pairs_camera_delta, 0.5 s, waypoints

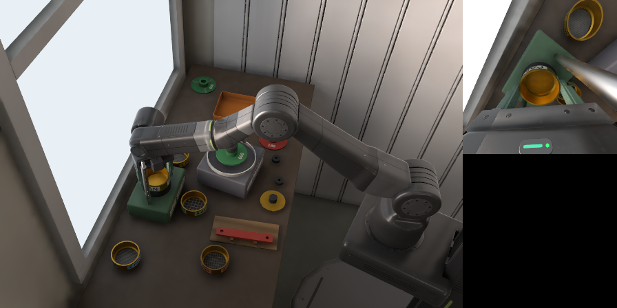R -227 68 1453, -3 66 75, 90 -32 31, 79. Camera 1250, 3 -66 -75

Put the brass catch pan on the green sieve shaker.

position x=+0 y=+8 z=+9 grip=-13
